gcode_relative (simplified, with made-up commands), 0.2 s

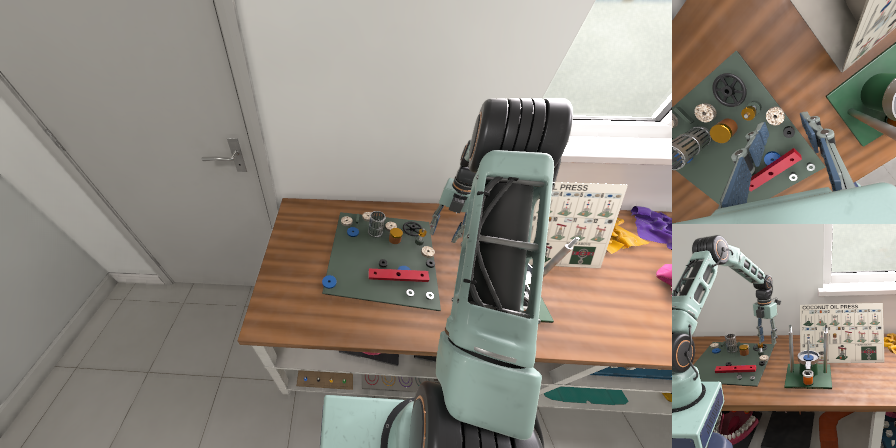R 592 -185 123, 0 0 -100, -45 -89 1, 58. Base. Camera 1 140 737, 70 4 -71, 6 -100 0

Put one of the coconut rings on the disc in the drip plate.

G91 G1 X0.3 Y17.1 Z-31.3 A0.4 B0.1 C2.0 S58.2
